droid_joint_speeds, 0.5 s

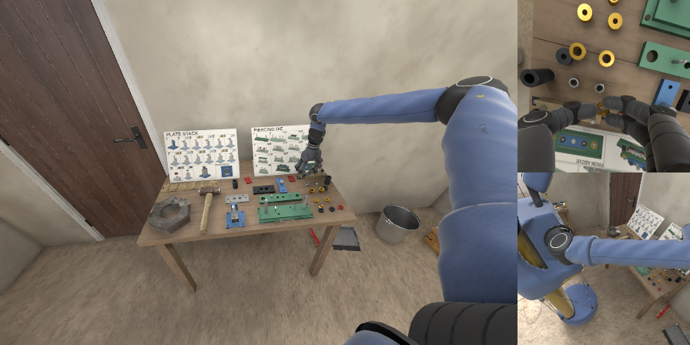R joints 107 50 -124 87 -69 12 33, 828 -482 874, 1 2 -100, -5 100 2, 8, tips 0 -21 159, 15 7 159, -15 13 161. Torso joints 673. Base. Head -14 38. Camera 141 -29 1501, 76 -19 -62, -24 -97 0

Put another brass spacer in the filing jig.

[0.15, -0.03, 0.11, 0.24, -0.18, 0.03, 0.19, 1.00, 0.000, 0.003, -0.003, 0.000, -0.002, -0.001, 0.000, -0.003, -0.002, 0.001, 0.000, 0.000, 0.002, 0.00, 0.00]
